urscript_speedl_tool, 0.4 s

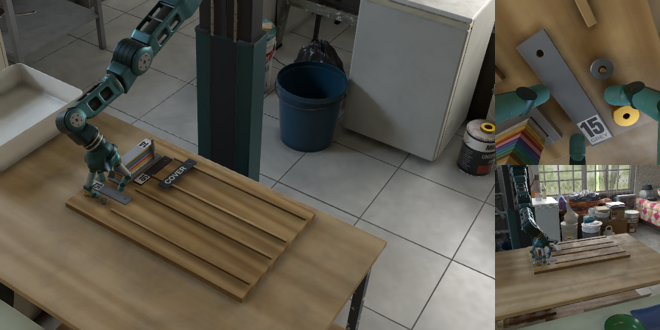R -370 1288 1442, 0 100 1, -100 0 6, 64, tips 0 -41 148, 34 20 147, -35 20 148. Base. Camera 1326, 2 64 77, 100 -3 0

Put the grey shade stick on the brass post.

speedl(in_tool([-0.019, -0.014, -0.016, 0.00, 0.00, 0.00]), a=5)
rq_move(166)
set_thumb([0.000, 0.006, -0.007])
set_index([-0.005, -0.003, -0.007])
set_middle([0.006, -0.003, -0.008])
set_base([0.000, 0.000, 0.000])
